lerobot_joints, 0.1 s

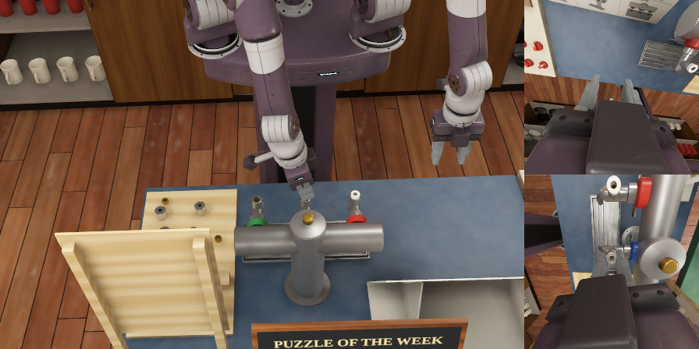R joints -23 32 27 100 37 23 -113, 385 9 259, -6 23 -97, 98 20 -1, 19. L joints 23 16 28 113 -1 24 -23, 352 316 317, -1 0 -100, -1 -100 0, 44. Torso joints 839. Base. Camera 1235 -33 1326, -64 -4 -76, 0 100 -5
{"right_j1.pos": -23.5, "right_j2.pos": 32.1, "right_j3.pos": 27.4, "right_j4.pos": 99.8, "right_j5.pos": 37.2, "right_j6.pos": 22.7, "right_j7.pos": -112.9, "right_grip.pos": 20, "left_j1.pos": 23.3, "left_j2.pos": 16.0, "left_j3.pos": 27.5, "left_j4.pos": 113.0, "left_j5.pos": -0.6, "left_j6.pos": 23.7, "left_j7.pos": -23.4, "left_grip.pos": 47, "t1.pos": 838.9, "forward.pos": 0.0, "left.pos": 0.0, "turn_left.pos": 0.0}

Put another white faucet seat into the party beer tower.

{"right_j1.pos": -23.6, "right_j2.pos": 32.6, "right_j3.pos": 28.1, "right_j4.pos": 99.2, "right_j5.pos": 38.1, "right_j6.pos": 22.2, "right_j7.pos": -113.8, "right_grip.pos": 0, "left_j1.pos": 23.3, "left_j2.pos": 16.0, "left_j3.pos": 27.5, "left_j4.pos": 113.0, "left_j5.pos": -0.6, "left_j6.pos": 23.7, "left_j7.pos": -23.4, "left_grip.pos": 47, "t1.pos": 838.9, "forward.pos": 0.0, "left.pos": 0.1, "turn_left.pos": 0.0}
